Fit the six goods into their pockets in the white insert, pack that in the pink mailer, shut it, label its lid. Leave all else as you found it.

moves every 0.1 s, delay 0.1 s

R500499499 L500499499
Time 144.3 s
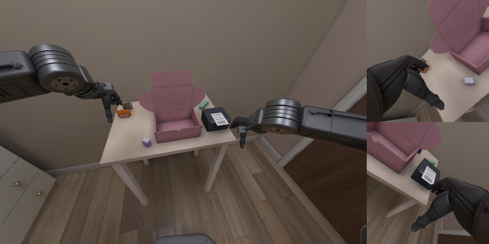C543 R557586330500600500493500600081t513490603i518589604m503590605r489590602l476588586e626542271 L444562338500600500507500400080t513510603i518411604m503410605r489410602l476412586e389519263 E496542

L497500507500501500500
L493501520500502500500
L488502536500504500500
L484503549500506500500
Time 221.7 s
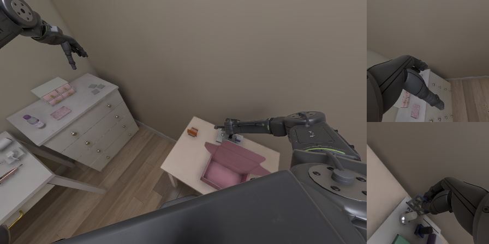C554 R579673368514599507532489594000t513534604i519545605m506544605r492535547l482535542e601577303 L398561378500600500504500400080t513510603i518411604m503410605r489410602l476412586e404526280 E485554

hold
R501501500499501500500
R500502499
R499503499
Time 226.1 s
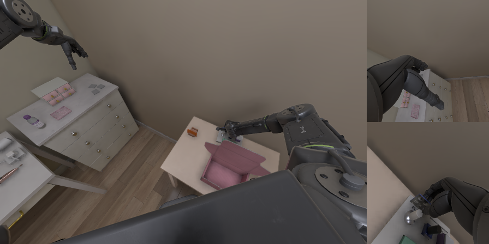C554 R580678368504599509534490594014t512526604i520553605m505552605r492534555l482533550e596574309 L398562378500600500504500400080t513510603i518411604m503410605r489410602l476412586e404526280 E485554

hold
hold
hold
hold
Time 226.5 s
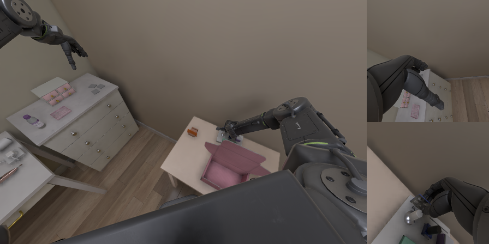C554 R580678368504599509534490594014t512526604i520553605m505552605r492534555l482533550e594572311 L398561378500600500504500400080t513510603i518411604m503410605r489410602l476412586e404526280 E485554

hold
R500487499e508494497
R497474498e518489492
R483466498500501500500e519490490
R466467496499503501500e509493496
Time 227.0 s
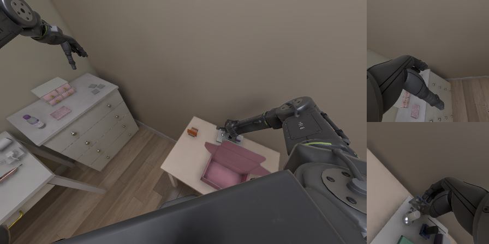C554 R580674368504599509534490594014t512526604i520553605m505552605r492534555l482533550e597570310 L398561378500600500504500400080t513510603i518411604m503410605r489410602l476412586e404526280 E485554

R450476496498504501500
R438487495497505501500
R432495495496505501500
R430498494496506501500e457511521
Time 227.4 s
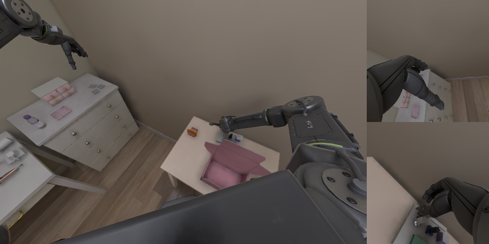C554 R565666367504600507538492592014t512526604i520553605m505552605r492534555l482533550e596569311 L398561378500600500504500400080t513510603i518411604m503410605r489410602l476412586e404526280 E485554

R430498494496506501500e452511521
R431498494497506501500e448511519
R431499494497506501500e444509517
R433501493497506501500e443510513
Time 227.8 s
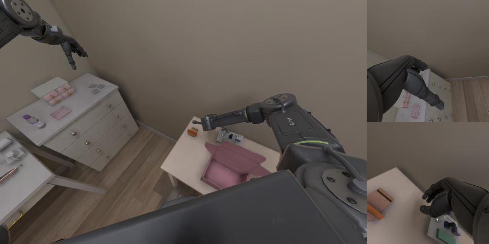C554 R543666365503600503544496590014t512526604i520553605m505552605r492534555l482533550e582573317 L398561378500600500504500400080t513510603i518411604m503410605r489410602l476412586e404526280 E485554

R445506495497505501500
R460511496
R477510497
R490506498
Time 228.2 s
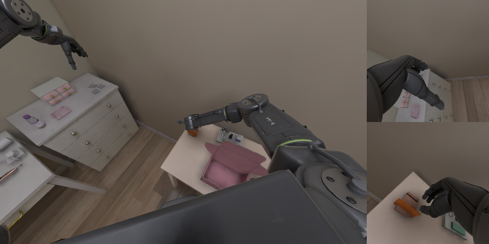C554 R524668364502600499549500587014t512526604i520553605m505552605r492534555l482533550e566576320 L398561378500600500504500400080t513510603i518411604m503410605r489410602l476412586e405526280 E485554

hold
hold
hold
hold
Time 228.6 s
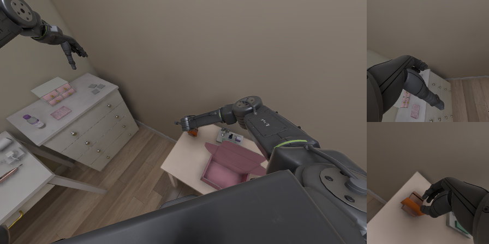C554 R521669364502600499550500587014t512526604i520553605m505552605r492534555l482533550e563578320 L398561378500600500504500400080t513510603i518411604m503410605r489410602l476412586e404526280 E485554

R501507500500501501500
R502514500
R502520500
R501521499500500501500
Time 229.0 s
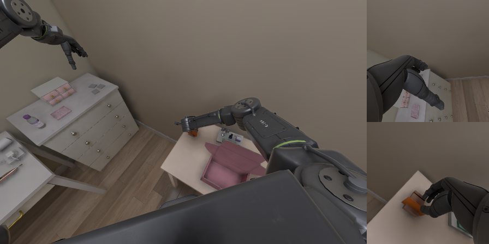C554 R521673364501600499550500586014t512526604i520553605m505552605r492534555l482533550e562581319 L398561378500600500504500400080t513510603i518411604m503410605r489410602l476412586e405526280 E485554

R501519499
R500515499
R501510499
hold
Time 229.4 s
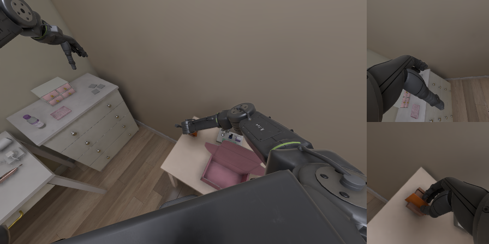C554 R521679364501600499550501586014t512526604i520553605m505552605r492534555l482533550e560584318 L398561378500600500504500400080t513510603i518411604m503410605r489410602l476412586e405526280 E485554

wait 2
R500499499
hold
Rt500504500i500495500m500495500
hold
Rt500504500i500494500m500495500
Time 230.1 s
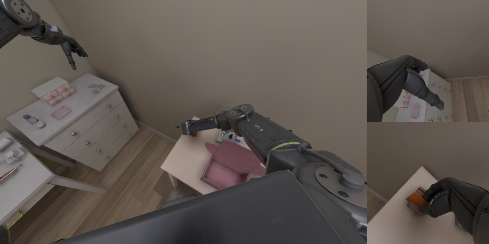C554 R521679364501600499550501586012t512527604i520552606m506551605r492534555l482533550e559585317 L398561378500600500504500400080t513510603i518411604m503410605r489410602l476412586e405526280 E485554

Rt500504500i500494500m500495500
Rt500504500i500494500m500495500
Rt500504500m500495500
Rt500502500m500499500
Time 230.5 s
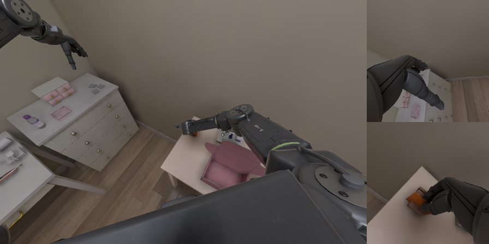C554 R521679364501600499550501586000t513532604i521544606m506544606r492534555l482533550e559585317 L398561378500600500504500400080t513510603i518411604m503410605r489410602l476412586e405526280 E485554

Rt501505498i499497498m499498498
Rt501509496i498495498m499497497r500500498l500500498
Rt501512495i498494497m499495497l501500498
Rr500500497
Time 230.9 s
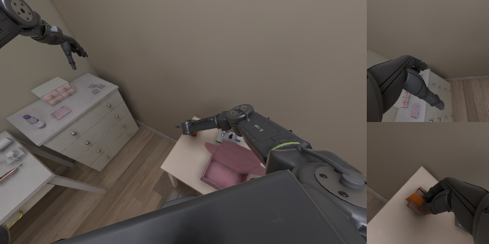C554 R521679364501600499550501586000t512533604i520543606m505544605r492534554l482533549e559585317 L398561378500600500504500400080t513510603i518411604m503410605r489410602l476412586e405526280 E485554

Rl501500498
R501497499r500500498
R501488499r500500498l500500498e502491505
R504477499
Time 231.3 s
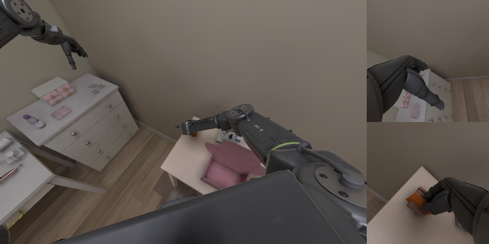C554 R521679364501600499550501586000t512534604i520543605m505543605r492533552l483533547e559585317 L398561378500600500504500400080t513510603i518411604m503410605r489410602l476412586e405526280 E485554

R518468497500499499500r500500498l500500498
R534464496499498499500
R549465494499497498500e551469502
R558469492498496498500r500501498l500501499e555469497
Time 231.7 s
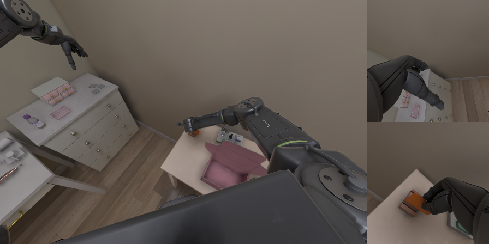C554 R526671363501600499549500587000t512534604i520543605m505544605r492533550l482533545e567578319 L398561378500600500504500400080t513510603i518411604m503410605r489410602l476412586e405526280 E485554

R563473490498496498500e556471491
R565476489499496498500e556475485
R564477488500496499500e556476479
R564478488500495500500e555475474
